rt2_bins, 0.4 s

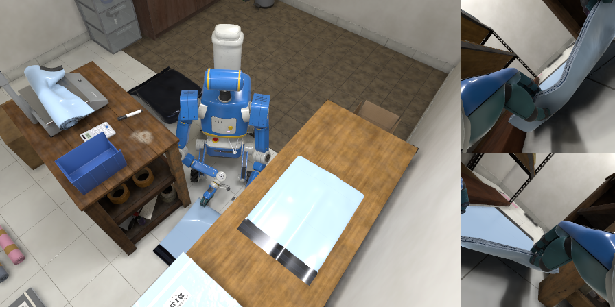R 507 -94 118, 40 -29 -87, 72 -49 50, 6, tips 14 36 123, 21 55 127, 4 59 127. L 623 56 49, 47 -33 -82, -68 46 -58, 29, tips 15 -22 125, 21 -65 126, 4 -67 126. Base. Camera 1324 123 1967, -56 -4 -83, -8 100 1

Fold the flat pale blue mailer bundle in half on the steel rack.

0 128 128 128 128 128 128 255 128 128 128 128 128 128 128 128 128 128 128 128 128 128 128 231 128 123 127 128 134 128 128 134 128 128 128 128
